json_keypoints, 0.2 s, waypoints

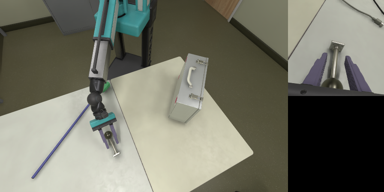R 866 351 46, 57 53 -63, 77 -62 16, 44. Camera 911 543 825, -44 -15 -88, -36 93 2
{"arm": {"points": [798.3, 287.0, 122.1, 841.4, 370.6, 40.9, 890.7, 330.6, 51.5]}}

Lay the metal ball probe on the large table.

{"arm": {"points": [781.2, 275.8, 194.4, 823.0, 360.2, 113.4, 872.8, 320.5, 123.3]}}
